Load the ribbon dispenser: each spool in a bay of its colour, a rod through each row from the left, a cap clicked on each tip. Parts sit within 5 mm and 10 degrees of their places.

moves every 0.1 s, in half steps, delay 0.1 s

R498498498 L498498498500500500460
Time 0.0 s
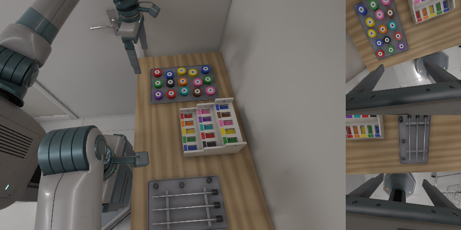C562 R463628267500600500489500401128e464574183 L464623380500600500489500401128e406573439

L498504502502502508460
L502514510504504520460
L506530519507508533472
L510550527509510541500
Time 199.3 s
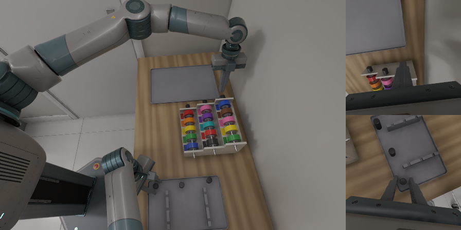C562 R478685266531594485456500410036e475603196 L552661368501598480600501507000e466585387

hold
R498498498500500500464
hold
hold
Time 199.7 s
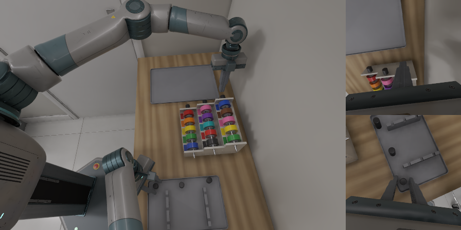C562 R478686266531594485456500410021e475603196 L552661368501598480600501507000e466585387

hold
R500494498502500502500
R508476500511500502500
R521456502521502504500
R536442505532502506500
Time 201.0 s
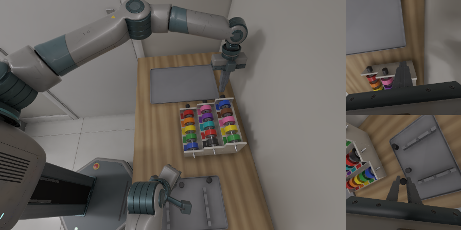C562 R502668271522592532450539422021e468604166 L552661368501598480600501507000e466585387

R617460525552506506500
R620466526552506506500
R620470528550506506500
R616474529550506506500
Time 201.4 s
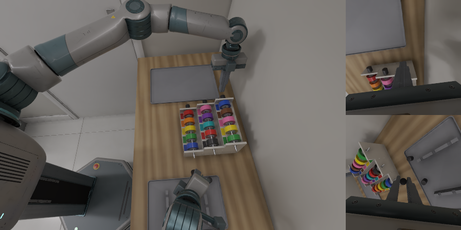C562 R521662275520581555446556437021e466612163 L552661368501598480600501507000e466585387

R613476532550506506500
R607482531550506506500
R601486532550506506500
R592492532550506506500
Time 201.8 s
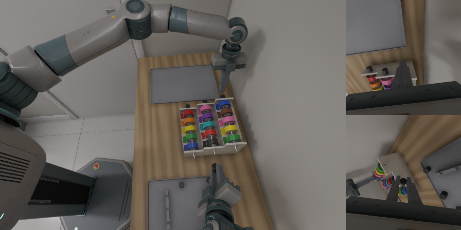C562 R539659280519564575442569456021e466622171 L552661368501598480600501507000e466585387

R583498534551506508500
R570504532551506508500
R558510533551506508500
R541518532546504507500
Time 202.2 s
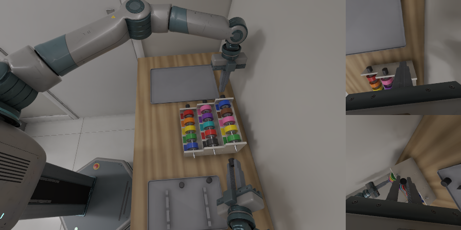C562 R553659285519542589438575477021e465632185 L552661368501598480600501507000e466585387

R525524532540504506500
R511520524527504505500
hold
R497502505
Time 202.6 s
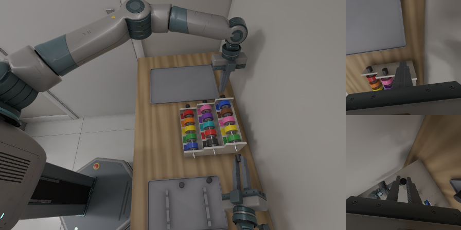C562 R558662289519523595436576494021e464636197 L552661368501598480600501507000e466585387

R496498499502500500500
hold
hold
hold
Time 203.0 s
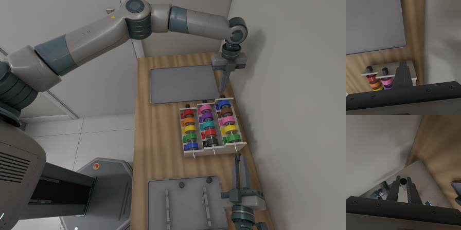C562 R558663290520522596435576496021e464637198 L552661368501598480600501507000e466585387

R493494506 L493504493500500498500
R492492512500498498500 L491510486
R491492518 L491510477
R492494520 L494506473e506502491
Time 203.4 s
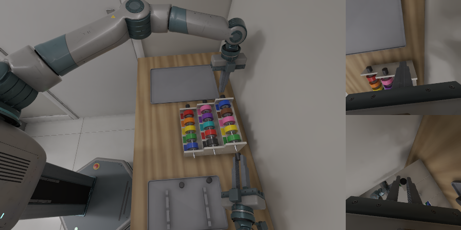C562 R558662291519522596436577495021e464636199 L551662367501598479600500507000e465585388

R494496520 L498500478e508498488
R494498520
R494496522
R494496522
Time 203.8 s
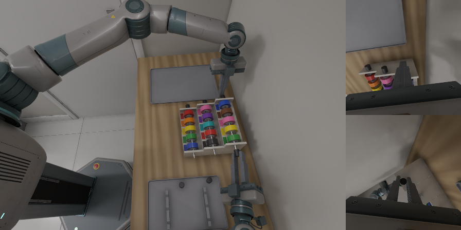C562 R558662294519522596436577495021e465636201 L551663364501598479600500507000e465585388

R493496516
hold
hold
hold
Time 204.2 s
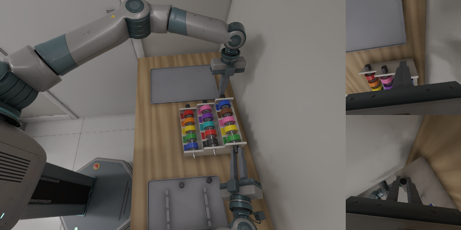C562 R557662297519522596436577495021e465636202 L551663364501598479600500507000e465585388

hold
hold
R495496497
hold
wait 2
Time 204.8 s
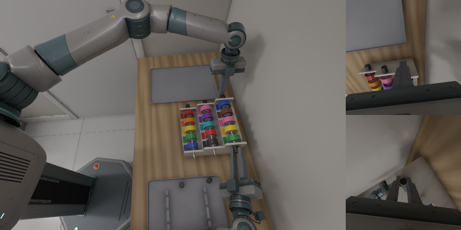C562 R557662297519522596436577495021e465636202 L551663364501598479600500507000e465585388

hold
R495496503 L496498491
R494496509 L497498484
R493496516 L498498480
R492494520 L499496476
R490494522 L501494475498500498500
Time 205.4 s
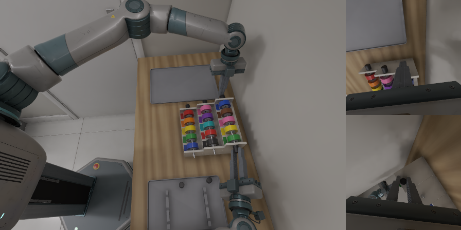C562 R558662297520522595436577495021e465636202 L551663363501598480600500507000e465585388

hold
hold
hold
R488494529 L500496469
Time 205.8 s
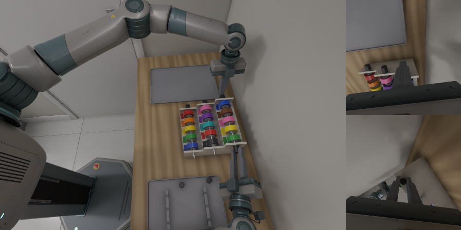C562 R558662297520523595436577495021e465636202 L551663363502598482600500508000e465584388

R487494535 L501496465
R487494537
L501494465
hold
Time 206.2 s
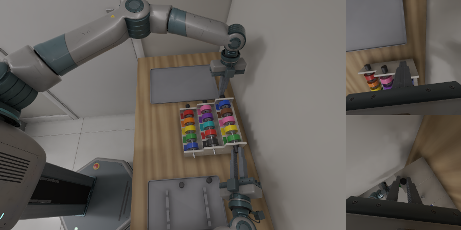C562 R558662298520523595436577495021e465636203 L551663363502598483600500508000e465584388

hold
hold
R488492529 L503494473
R488492521 L500494482
R489492515 L500496492
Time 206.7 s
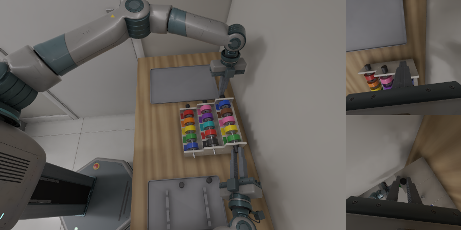C562 R558662298520523595436577495021e465636203 L551663363502598483600500508000e465584388

R489492506 L498496498
R489494496 L498496498
R492494489
L496496499
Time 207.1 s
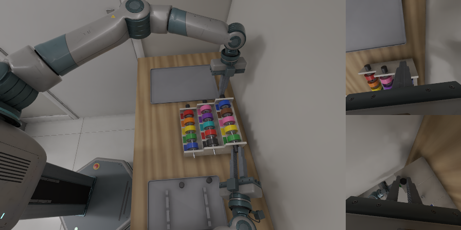C562 R557662298520522595436577495021e465636202 L551663363502598480600500507000e465585388

hold
R494494493
hold
hold
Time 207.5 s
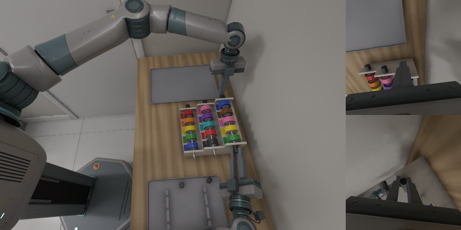C562 R557662297519522596436577495021e465636202 L551663364502598479600500507000e465585388

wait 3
L497496496
hold
hold
R495496497
L497496496
hold
hold
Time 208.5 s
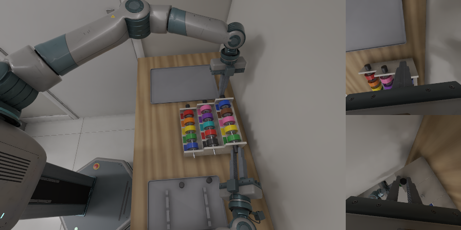C562 R557662297519522596436577495021e465636202 L551663363502598479600500507000e465585388

R495496497
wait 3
R495496497500500500515 L475496515
R495494495 L449498531
R492482481491498496500 L417506535
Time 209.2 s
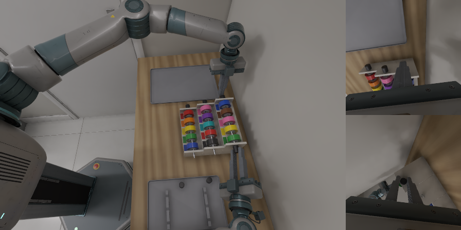C562 R557662297519522596436577495036e465636202 L549663365502598479600500507000e462585391

R488472470480494494500 L401514525500500500500
R486468460467492490500 L402524502
R481474457459490488500 L419526482500500502500
R477482460454490485500 L447522478e475502519
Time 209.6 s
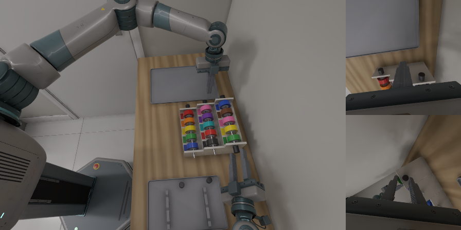C562 R556658292517535592440578482036e466632193 L534666368502598479600499508000e451586403

R476488462452490485500
R472494463452490485500
R468498464452488485500
R464502465452488485500
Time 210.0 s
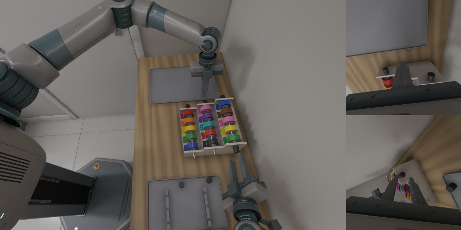C562 R552657287516556581448574459036e469622185 L531668366501598479600500508000e449585404

R464506463452488485500
R462510465452488485500
R462514463452488485500
R461518467452488487500
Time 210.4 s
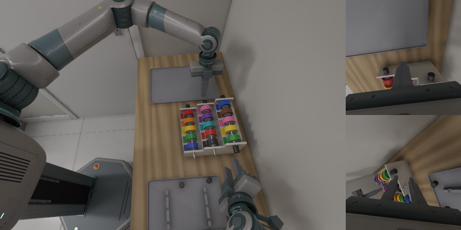C562 R546659281517574565457565437036e471612181 L531668366501598479600500508000e449585404

R461520467452490487500
R463524469452490485500
R463526469452490485500
R463530471452488485500
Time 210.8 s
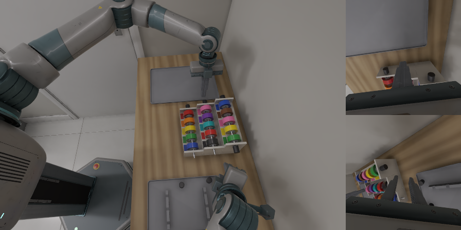C562 R541663277520587544465549420036e473604181 L531668366501598479600500508000e449585404

R466532474452488485500
R469534478452488485500
R471536479452490485500
R474536481452490485500
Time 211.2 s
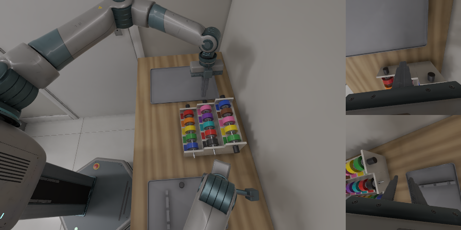C562 R536669273525594522474528408036e474598186 L531668366501598479600500508000e449585404

R478538484452490485500
R483540487456490487500
R488542490461492488500
R491532494472494492500
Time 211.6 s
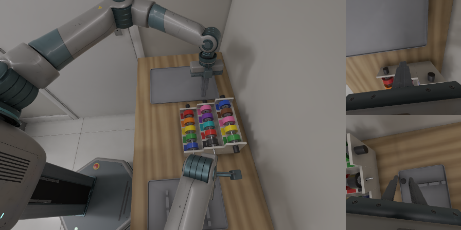C562 R533675271531595500480506402036e475596195 L531668366501598479600500508000e449585404

hold
hold
hold
hold
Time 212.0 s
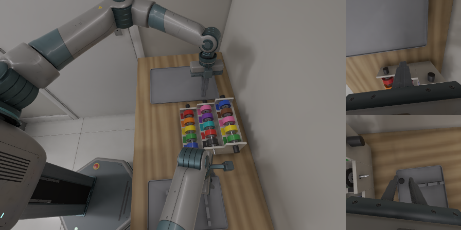C562 R533678271533594493482500402036e475596199 L531668366501598479600500508000e449585404

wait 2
R500498500
hold
L498498498
hold
